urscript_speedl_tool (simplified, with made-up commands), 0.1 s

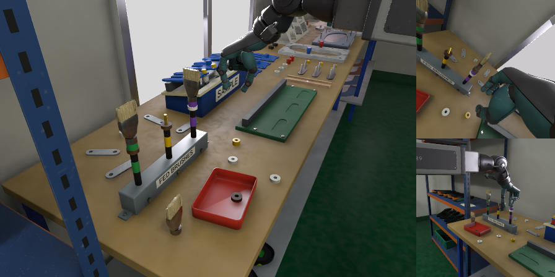R 66 277 691, 0 100 0, -87 0 50, 32, tips 15 24 122, 24 70 123, 6 72 123, -9 31 78, -19 33 70. Camera 480, 0 53 85, 100 0 0

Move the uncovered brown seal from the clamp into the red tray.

speedl(in_tool([0.197, 0.044, -0.101, 0.00, 0.00, 0.00]), a=5)
rq_move(166)
set_thumb([0.000, 0.000, 0.000])
set_index([0.000, 0.000, 0.000])
set_middle([0.000, 0.000, 0.000])
set_ring([0.000, 0.000, 0.000])
set_little([0.000, 0.000, 0.000])
